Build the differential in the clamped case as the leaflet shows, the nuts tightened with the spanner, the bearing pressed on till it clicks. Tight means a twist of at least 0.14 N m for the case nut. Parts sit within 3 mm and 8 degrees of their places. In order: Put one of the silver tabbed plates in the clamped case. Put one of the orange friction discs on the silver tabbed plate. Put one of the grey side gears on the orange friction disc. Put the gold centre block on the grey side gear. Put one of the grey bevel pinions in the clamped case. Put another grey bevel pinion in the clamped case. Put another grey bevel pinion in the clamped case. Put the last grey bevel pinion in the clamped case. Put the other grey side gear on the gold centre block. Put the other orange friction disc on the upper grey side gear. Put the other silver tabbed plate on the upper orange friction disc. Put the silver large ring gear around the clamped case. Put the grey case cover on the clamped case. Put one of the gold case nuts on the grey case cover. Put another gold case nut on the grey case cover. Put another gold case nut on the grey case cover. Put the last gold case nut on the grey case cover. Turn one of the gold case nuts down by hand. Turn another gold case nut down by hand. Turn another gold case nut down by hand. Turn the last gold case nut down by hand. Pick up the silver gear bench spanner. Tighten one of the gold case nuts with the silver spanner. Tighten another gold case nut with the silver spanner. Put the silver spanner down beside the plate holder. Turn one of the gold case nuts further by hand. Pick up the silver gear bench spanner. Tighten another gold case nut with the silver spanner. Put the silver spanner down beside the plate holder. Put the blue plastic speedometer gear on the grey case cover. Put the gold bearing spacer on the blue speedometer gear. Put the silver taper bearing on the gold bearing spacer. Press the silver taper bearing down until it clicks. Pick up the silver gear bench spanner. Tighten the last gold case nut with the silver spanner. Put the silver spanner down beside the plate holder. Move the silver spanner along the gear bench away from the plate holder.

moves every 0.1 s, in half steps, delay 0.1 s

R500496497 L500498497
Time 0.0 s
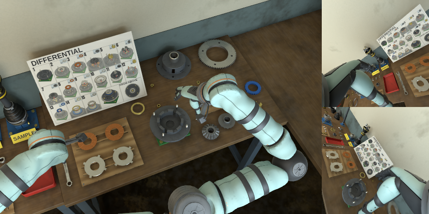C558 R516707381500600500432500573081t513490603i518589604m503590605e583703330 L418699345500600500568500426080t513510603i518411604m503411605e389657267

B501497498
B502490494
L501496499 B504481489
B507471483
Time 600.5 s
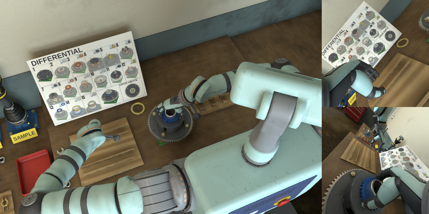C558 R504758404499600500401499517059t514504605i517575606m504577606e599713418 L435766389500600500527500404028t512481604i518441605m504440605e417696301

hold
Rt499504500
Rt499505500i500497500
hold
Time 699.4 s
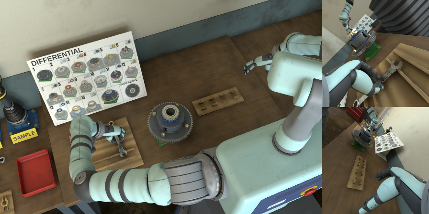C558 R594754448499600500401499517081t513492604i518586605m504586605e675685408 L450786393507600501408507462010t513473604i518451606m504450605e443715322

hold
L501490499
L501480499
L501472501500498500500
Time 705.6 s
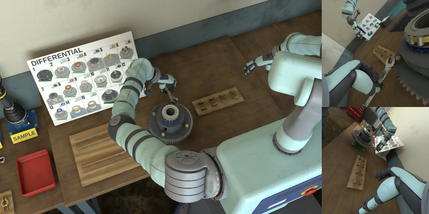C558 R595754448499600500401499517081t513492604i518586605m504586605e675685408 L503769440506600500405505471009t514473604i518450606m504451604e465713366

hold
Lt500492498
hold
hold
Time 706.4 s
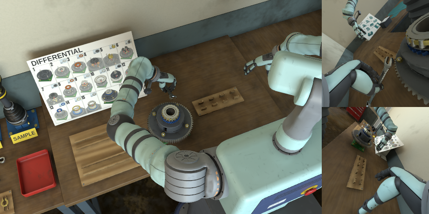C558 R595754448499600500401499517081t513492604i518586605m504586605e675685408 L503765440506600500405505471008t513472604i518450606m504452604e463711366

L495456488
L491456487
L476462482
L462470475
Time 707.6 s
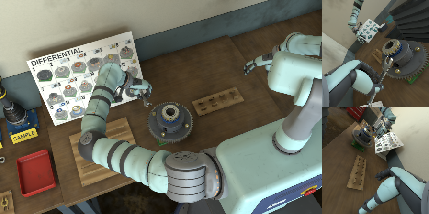C558 R595754448499600500401499517081t513492604i518586605m504586605e675685408 L475755422506600500405505471008t513472604i518450606m504452604e444704345

L452520452
L453522451
L453522451
L456522451
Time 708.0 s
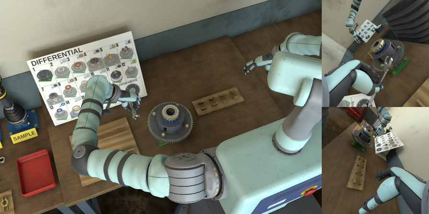C558 R594754448499600500401499517081t513492604i518586605m504586605e675685408 L465761411506600500405506471008t513472604i518450606m504452604e441705336

L456524451501500501500
L459524454503500500500
L465524458506500500500
L472522466508498503500
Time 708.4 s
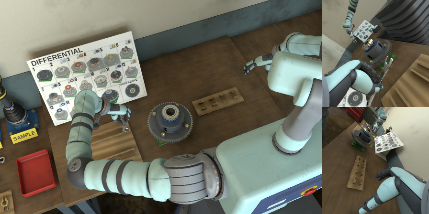C558 R594754448499600500401499517081t513492604i518586605m504586605e675685408 L456767402506600502405506471008t513472604i518450606m504452604e439707327

L482520473511498503500
L490516480513498502500e497504473
L494514484513498502500
L495512486513498502500
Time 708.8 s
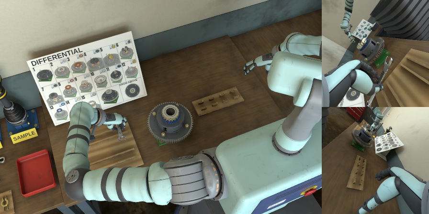C558 R594754448499600500401499517081t513492604i518586605m504586605e675685408 L452771397504599511405507470008t513472604i518450606m504452604e439708320

L498512486513498502500
L499512487513500502500
L496512487513500502500
L496514487513498502500
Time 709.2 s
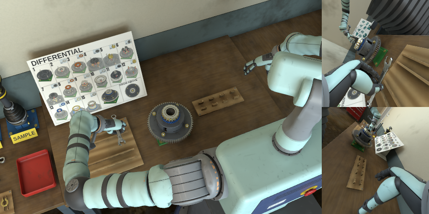C558 R594754448499600500401499517081t513492604i518586605m504586605e675685408 L451774395502598521405509470008t513472604i518450606m504452604e439710314

L496514487513498502500
L496512487513498502500
L498512489513498502500
L498512489513498502500
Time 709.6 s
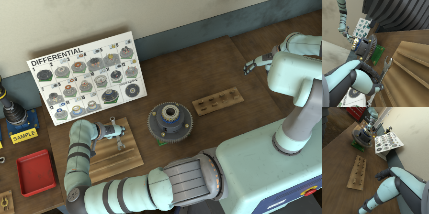C558 R594754448499600500401499517081t513492604i518586605m504586605e675685408 L450778393500595530405510469008t513472604i518450606m504452604e441713309

L496512487513498502500
L496512487513498502500
L499508490
L499504493506500500500
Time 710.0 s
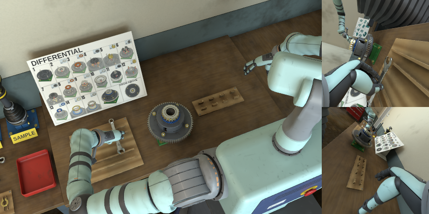C558 R594754448499600500401499517081t513492604i518586605m504586605e675685408 L450781391499593537406511469008t513472604i518450606m504452604e443715304

hold
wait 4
L501496499
hold
hold
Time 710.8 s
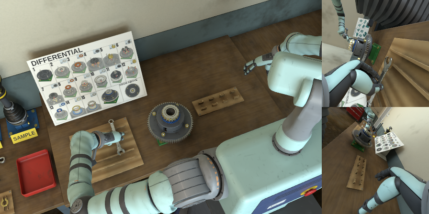C558 R594754448499600500401499517081t513492604i518586605m504586605e675685408 L449781391499592539406512469008t513472604i518450606m504452604e443716304

L501502499503500500500
L501508499504498499500
L501510499506498497500
L501512499506500497500
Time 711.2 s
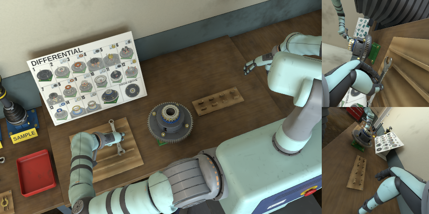C558 R594754448499600500401499517081t513492604i518586605m504586605e675685408 L450783391500591541406514469008t513472604i518450606m504452604e444718303

L503512497506500497500
L501508499504498496500
L501504499
hold
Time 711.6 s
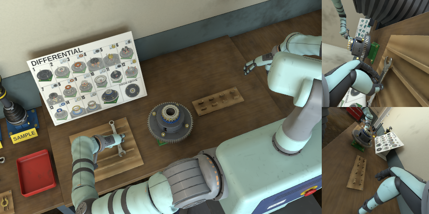C558 R594754448499600500401499517081t513492604i518586605m504586605e675685408 L450786391502590544407517469008t513472604i518450606m504452604e446721303

hold
hold
Lt501496499i500503499
Lt501500500i500501500
Lt500501500i500499500m500499500
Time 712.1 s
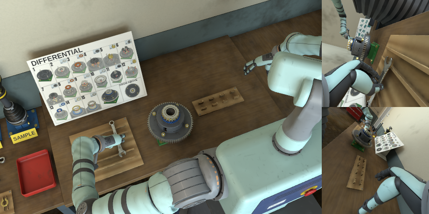C558 R594754448499600500401499517081t513492604i518586605m504586605e675685408 L450786391501590544407517469009t513473604i518450606m504452604e446721303

Lt500502500i500498500m500498500
Lt500502500i500498500m500497500
Lt500503500i500497500m500496500
Lt500503500i500495500m500495501
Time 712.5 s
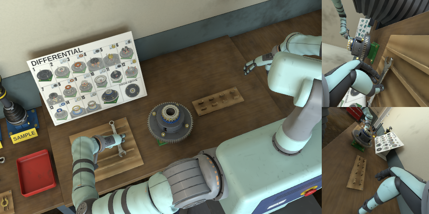C558 R594754448499600500401499517081t513492604i518586605m504586605e675685408 L450786391501590544407517469014t513475604i518447606m504449604e446721303

Lm500495501
hold
Lt500501500
hold
Lm500499500
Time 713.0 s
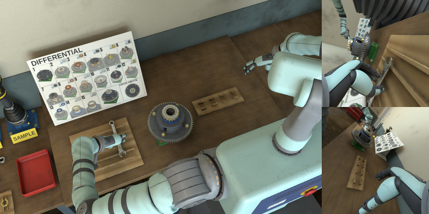C558 R594754448499600500401499517081t513492604i518586605m504586605e675685408 L450786391501590544407517469022t513478604i518443606m504443605e446721303

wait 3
L500496500497500500500
L500496500494502500500
hold
L500498500496500501500
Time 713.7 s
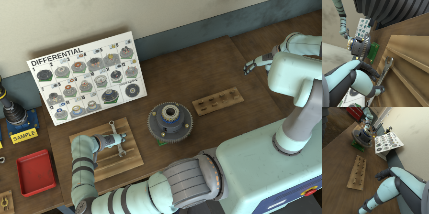C558 R594754448499600500401499517081t513492604i518586605m504586605e675685408 L450786391502591542406516469022t513478604i518443606m504443605e445720305

L500498500494500500500
L501496499494500500500
L501496499496500498500
L500496500496502498500
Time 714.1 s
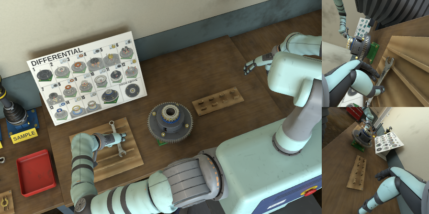C558 R594754448499600500401499517081t513492604i518586605m504586605e675685408 L450786391502592538406515468022t513478604i518443606m504443605e445719306

L500498500494502500500
L500498500
L500496500496500501500
L500496500494500500500
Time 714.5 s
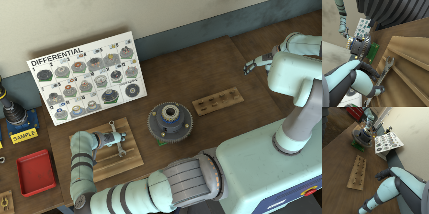C558 R594754448499600500401499517081t513492604i518586605m504586605e675685408 L450786392503594535406514469022t513478604i518443606m504443605e444719308

L500498500496500498500
L501498499496500498500
L501496499494500500500
L500496500494500500500
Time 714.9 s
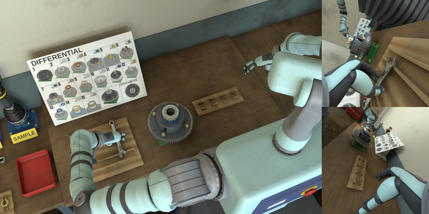C558 R594754448499600500401499517081t513492604i518586605m504586605e675685408 L450786392503595531406514468022t513478604i518443606m504443605e444718309

L500496500496502501500
L503498500497502500500
L500498500496500498500
L500496500494500500500
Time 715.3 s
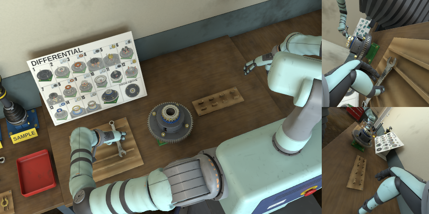C558 R594754448499600500401499517081t513492604i518586605m504586605e675685408 L449786392504596528406513468022t513478604i518443606m504443605e443718311

L500496500494500500500
L500498500494500500500
hold
L501496499496502498500
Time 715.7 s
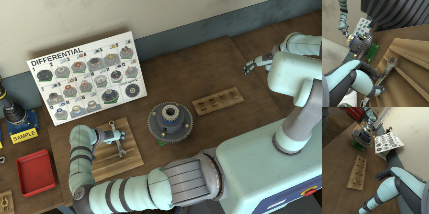C558 R594754448499600500401499517081t513492604i518586605m504586605e675685408 L449786392504597524406512468022t513478604i518443606m504443605e443717313

L501496499494502500500
L501498501494500500500
hold
L500496500497500500500
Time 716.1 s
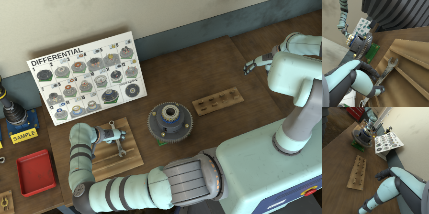C558 R594754448499600500401499517081t513492604i518586605m504586605e675685408 L449786392505598520406512468022t513478604i518443606m504443605e443717315

L501496499494502500500
L501498499494502500500
L500498500494500500500
hold
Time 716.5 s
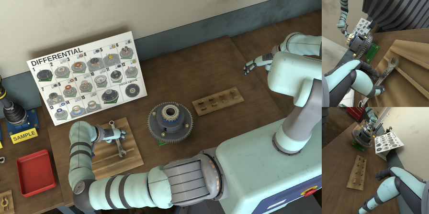C558 R594754448499600500401499517081t513492604i518586605m504586605e675685408 L449786392505599516406510468022t513478604i518443606m504443605e443716317

L500496500496500498500
L501496499494500500500
L503498500494500500500
L501498501496502498500
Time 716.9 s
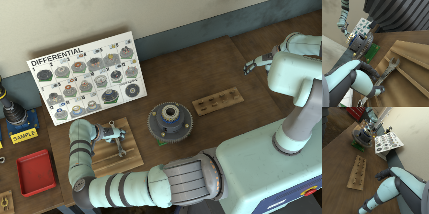C558 R594754448499600500401499517081t513492604i518586605m504586605e675685408 L449786393506599513406510468022t513478604i518443606m504443605e443716318

L500496500496502498500
L499496499496500501500
L500498500496500501500
L501498499494500500500
